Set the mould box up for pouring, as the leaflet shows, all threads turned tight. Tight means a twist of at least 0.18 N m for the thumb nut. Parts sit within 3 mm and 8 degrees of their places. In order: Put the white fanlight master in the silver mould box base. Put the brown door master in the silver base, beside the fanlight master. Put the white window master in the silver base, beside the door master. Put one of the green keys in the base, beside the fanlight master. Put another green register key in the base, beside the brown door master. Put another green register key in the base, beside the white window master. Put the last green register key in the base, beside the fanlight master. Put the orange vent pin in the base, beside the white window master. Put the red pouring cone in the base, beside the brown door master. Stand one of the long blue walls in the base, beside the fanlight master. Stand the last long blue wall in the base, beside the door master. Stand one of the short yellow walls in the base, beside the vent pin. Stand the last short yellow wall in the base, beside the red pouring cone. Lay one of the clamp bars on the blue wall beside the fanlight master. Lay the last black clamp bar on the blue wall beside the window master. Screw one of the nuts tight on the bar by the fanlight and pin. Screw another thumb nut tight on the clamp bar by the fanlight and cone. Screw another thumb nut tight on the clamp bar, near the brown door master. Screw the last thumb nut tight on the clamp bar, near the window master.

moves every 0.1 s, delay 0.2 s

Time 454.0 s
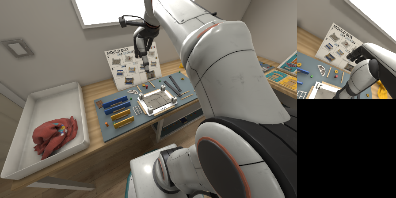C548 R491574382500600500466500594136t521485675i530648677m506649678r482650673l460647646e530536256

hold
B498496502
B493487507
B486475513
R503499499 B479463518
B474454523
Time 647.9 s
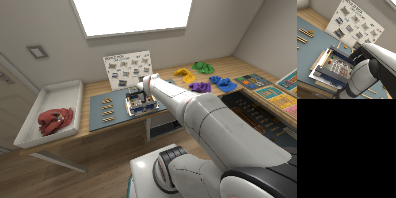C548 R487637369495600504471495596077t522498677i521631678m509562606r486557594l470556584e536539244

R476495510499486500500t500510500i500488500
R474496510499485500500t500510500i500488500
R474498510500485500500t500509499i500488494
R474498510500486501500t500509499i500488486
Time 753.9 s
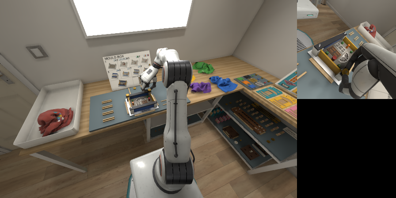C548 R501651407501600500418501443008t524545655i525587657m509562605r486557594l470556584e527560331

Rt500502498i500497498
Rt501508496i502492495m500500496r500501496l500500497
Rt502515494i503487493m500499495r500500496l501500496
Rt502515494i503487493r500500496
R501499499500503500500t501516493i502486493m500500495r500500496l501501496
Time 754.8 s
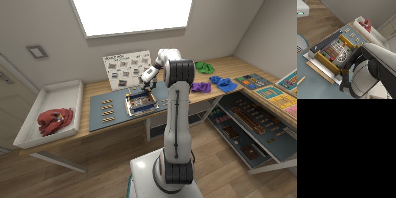C548 R501651408501600499402501478005t523546654i526585656m509561596r486558585l470557577e529555325

R502499499502550500500
R502499498502546500500m500501497r499501497l500501497
R501499498502545500500
R501499498502538500500
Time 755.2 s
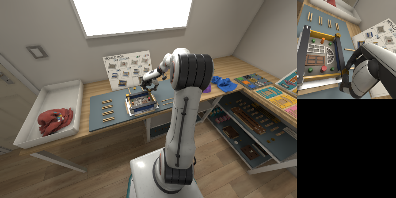C548 R502651408501600498409501541006t524546655i526585657m509561592r486558582l469558574e529543307

R500499498502529500500m500502498r500502499l500501499
R500499498502525499500
R500499498501525499500
R500500498501524499500
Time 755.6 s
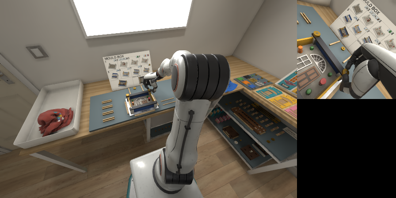C548 R502651408500600499439501579007t524546655i526585657m509564589r486560580l469560572e527538294

R500500498501520499500
R500500498500516499500
R500500498500515499500
R499500498500515499500
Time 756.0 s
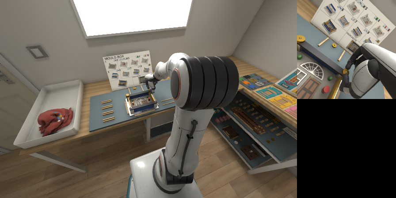C548 R503651407500600500466500594007t524546655i526585657m509564589r486560580l469560572e526537288

R499500498500515499500
R500500498500515499500
R500500498500514499500
R500500498500515499500
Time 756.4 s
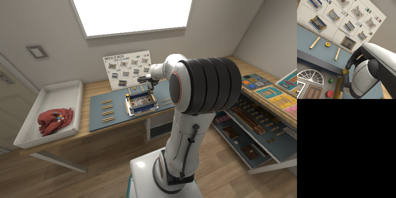C548 R502651407500600500488500599007t524546655i526585657m509564589r486560580l469560572e525536286

R500500498500517499500
R500499498500518499500
R499499498500518499500
R499500499500518499500
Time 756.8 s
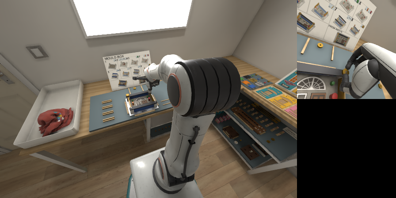C548 R502651407500600500512500599007t524547655i526585657m509564589r486560580l469560572e524536286

R500500499500518499500
R500499499500521499500
R499500498500531500500
R499500498500542500500t504515493r500501499
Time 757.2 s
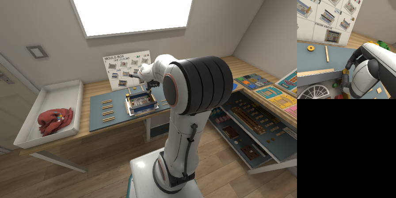C548 R502651407500600500539500592007t524547655i526585657m509564589r486560580l469560572e522537288

R499500498500543499500
R499500499499538499500
R499500499499533499500
R499500499499532499500
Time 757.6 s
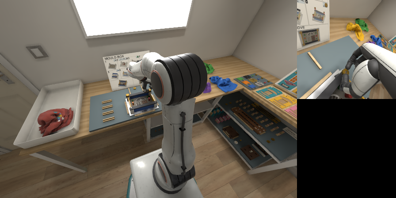C548 R502651406499600500587500549007t523547655i526585657m509564589r486561579l469560572e515541299

R499500499499533500500
R499500499499532500500
R499500499499523500500
R499500499499511500500
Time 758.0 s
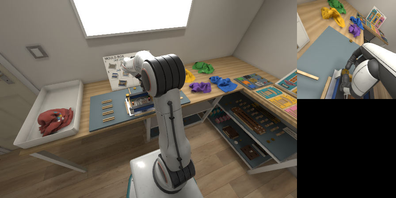C548 R502651406500600500600500510007t523547655i526585657m509564589r486561579l469560572e509547311

hold
R500500499t507515493
hold
R500500499500507500500
R499500499500517500500
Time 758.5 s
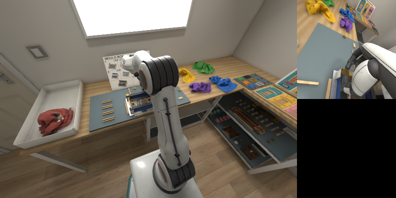C548 R502651406500600500600500501007t523547655i526585657m509564589r486561579l469560572e508549313

R499500500500523500500
R499500500500523500500
R499500500500517500500
hold
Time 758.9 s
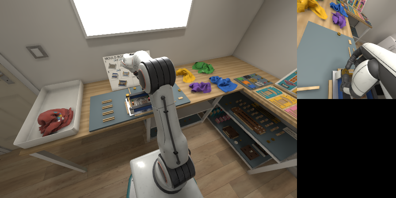C548 R502651406501600500597499477007t522546655i526586657m509564589r486561579l469560572e506554320

R500500499
hold
R500500499500502501500
R500500499500510500500t509516493
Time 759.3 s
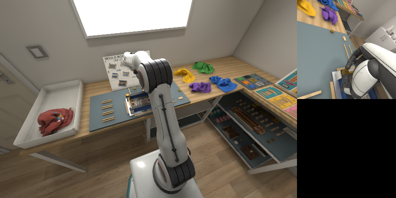C548 R502651406501600500595499468007t521546655i526586657m509564589r486561579l469560572e506555321

R499500499500521500500
R499500500500527500500
R500501502500528500500
R501501502499520501500
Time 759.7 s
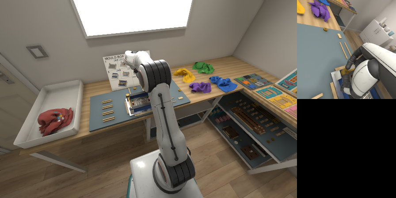C548 R501650406501600500584499445007t522547655i526585656m509564589r486561579l469560572e506559327

R501501501499509501500
hold
hold
Rt506510496i501491496
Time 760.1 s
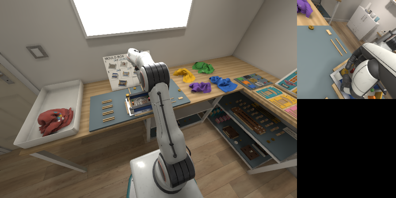C548 R501650406500600500573499431006t522547654i526585657m509564589r486561579l469560572e507563331

Rt501502499i500498499
Rt500499500i500501500
Rt500498500i500502500
Rt500497500i500502500
R501501500t500497500i500503500
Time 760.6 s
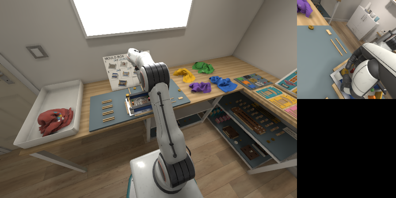C548 R501650406500600499572499431008t522546654i526586656m509564589r486561579l469560572e507563331

Rt500494500i499507500m500499504r500499502l500499502
Rt501496500i498507500m500498509r500495505l501496504
Rt502497500i499504500m500497511r500497508l500498506
R501499499i499500500m500499510r500499505l502497505
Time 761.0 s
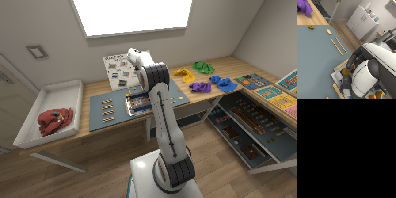C548 R501651406500600499572499431016t523540654i525594656m509562596r486557583l469557575e507563331

Rm500500507r500500503l501499507
Rr500500503l501499506
Rl500501504
Rm500500501r500500503l500500502
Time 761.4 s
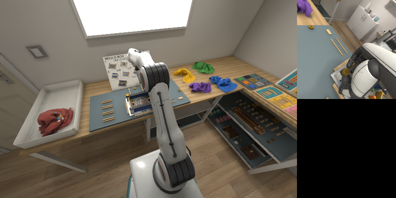C548 R501651406500600499572499431016t524540654i524593656m509562604r486557589l470555583e507563331

Rr500500503
R502495500500499500500r500500503l501500501
R505483500500495500500r500500503
R511474502501489500500
R520478504501479500500
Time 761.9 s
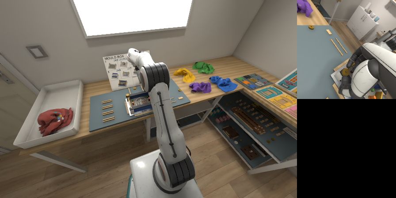C548 R502649406501600499573499432016t524540654i524593656m509561605r486557592l470555584e507562330

R527488506500470500500
R530495506499466500500
R531498506500466499500
R531499507501466499500
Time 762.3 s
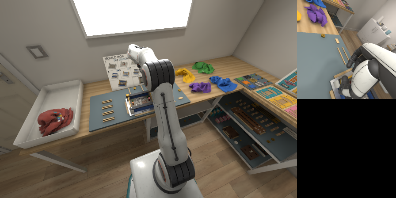C548 R511642409500600499592500462016t524540654i524593656m509561605r486557594l470556585e511553320

R531499507501466499500
R531499506501466499500
R531499506501466500500
R530499506501466500500
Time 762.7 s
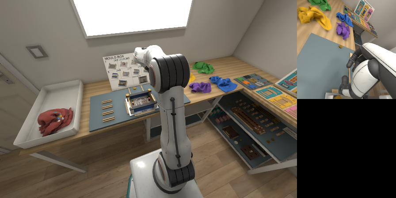C548 R524642412500600499599500512016t524540654i524593656m509561605r486557594l470556585e518544308

R531499507502466500500
R531499507502466500500
R530499506502467500500
R527499505501471500500
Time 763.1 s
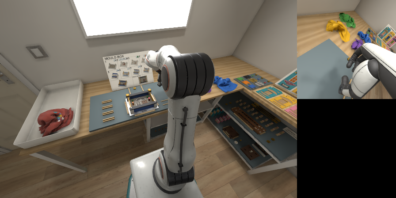C548 R538642416500600499576501565016t524540654i524593656m509561605r486557594l470556585e525539296

R524498504501475500500
R521499504502478500500
R519499504502481501500
R517499503501483501500
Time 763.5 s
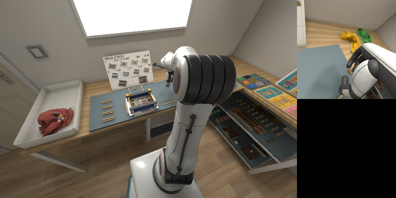C548 R548642418501600499545500589016t524540654i524593656m509561605r486557594l470556585e529538292

R516499503501484500500
R515499503501484500500
R515499503501484501500
R515499503501484501500
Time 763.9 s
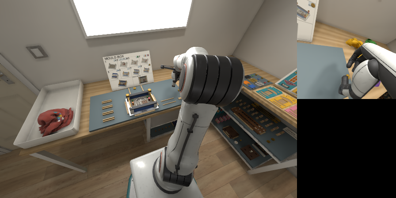C548 R555642420501600500521500598016t524540654i524593656m509561605r486557594l470556585e533538293

R515500503501484501500
R516500503500484501500
R517500504500481501500
R519500505501478500500
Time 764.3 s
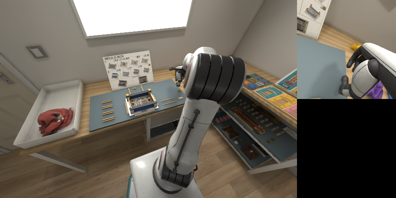C548 R561642421501600500501500600016t524540654i524593656m509561605r486557594l470556585e537540298

R520503504501478500500
R520516504500478501500
R519531504500479501500
R512536502500488501500
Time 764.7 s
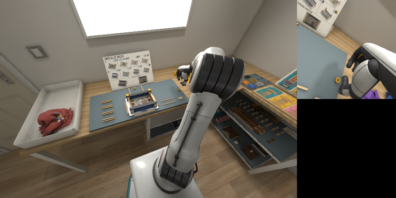C548 R569643424501600501469500595016t524540654i524593656m509561605r486557594l470556585e545545307

R504531499500496500500
R499516498
hold
hold
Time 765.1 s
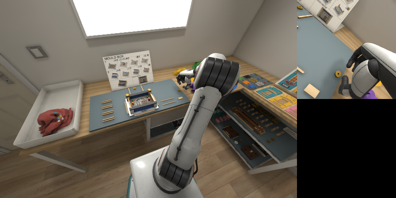C548 R573657424500600500455500589016t524540654i524593656m509561605r486557594l470556585e550550314

hold
hold
R496505500
R494512501
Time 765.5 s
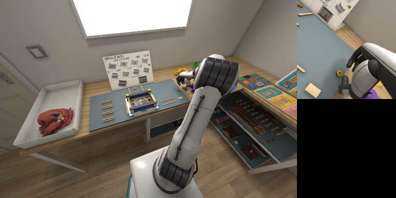C548 R573657425501600500455500589016t524540654i524593656m509561605r486557594l470556585e550550313

R494519500
R497521499501500501500
R499519499
R500513499
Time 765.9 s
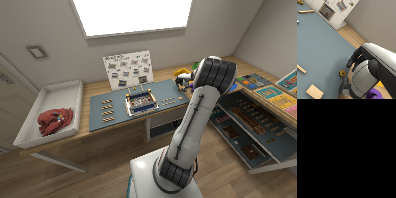C548 R571666425500600500455499589016t524540654i524593656m509561605r486557594l470556585e551552316

R499506499
hold
Ri500501501
hold
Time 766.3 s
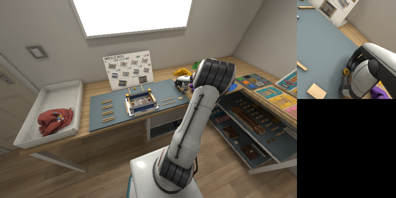C548 R571668425500600501455499589016t524540654i525593656m509561605r486557594l470556585e552553317

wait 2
R500500498t500503501i500498501
Rt500505501i500496501
hold
Rt500503500i500495500
Rt500502500i500495500
Ri501495500
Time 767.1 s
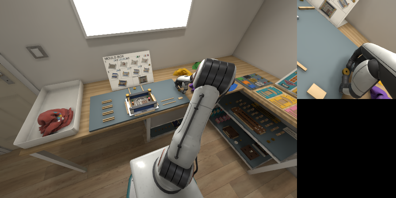C548 R572668425500600501455499589011t524544655i524591657m509561605r486557594l470556585e552553317

Rt500502500i501495500
Rt500499499i500499499
Rt500502498i500497498m500500497r500500497l500500497
Rm500499495r500500496l501500496
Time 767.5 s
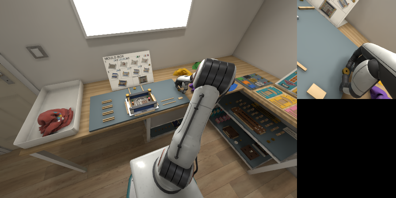C548 R572668425500600501455499589008t524545655i525588657m509561605r486557594l470556585e552553317

Rt501503499i501496499r500500496
Rm500500495r500500496l501501496
Rm500500495r500500496
Rr500500496l500501497
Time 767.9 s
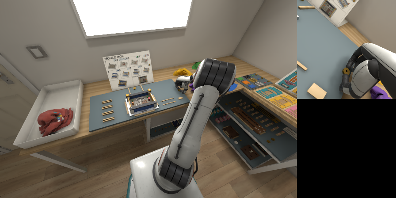C548 R572668425500600501455499589007t524545654i525587656m509561600r486557590l470556581e552553317

Rt500503499m500500496r499501496l500501497
R499497499m500501497l500501497
R499487499
R499475499500499499500m500502498r500502498l500501498
